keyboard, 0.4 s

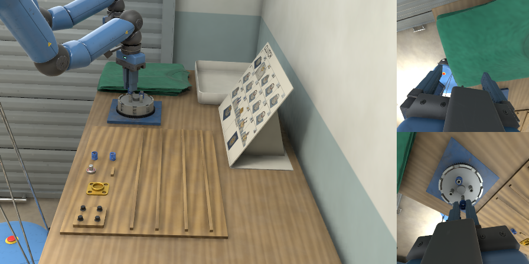R -185 666 1605, 0 100 0, 74 0 -67, 17. L -278 640 1919, 0 100 0, 94 0 -35, 94. Base. Camera 777, 3 46 89, 100 -7 0

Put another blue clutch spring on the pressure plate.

R> f17 x17
